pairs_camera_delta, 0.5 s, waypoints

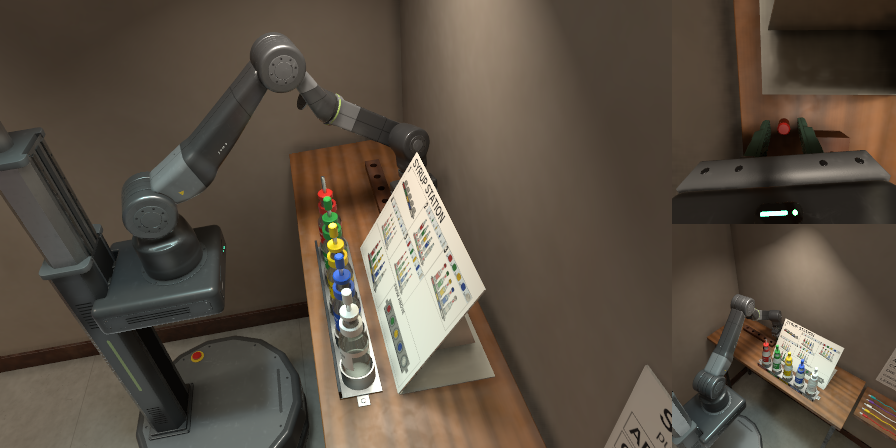R 212 -7 1319, 16 86 48, -97 23 -10, 38. Base. Camera 892, -11 -75 -65

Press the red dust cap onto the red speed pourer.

position x=+0 y=+0 z=+0 grip=-38 | base forward=+0 left=+0 turn_left=+0.0
